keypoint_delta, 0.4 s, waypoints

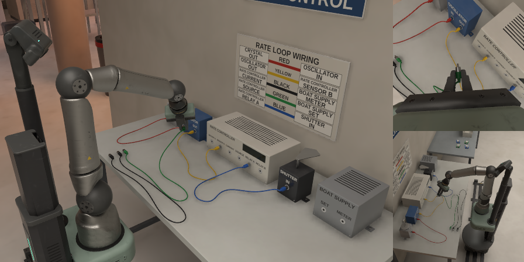R -54 666 1337, 11 87 47, 99 -11 -2, 13. Base. Camera 846, 0 46 89, 100 0 0

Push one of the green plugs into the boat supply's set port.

R596512405557500487530500475
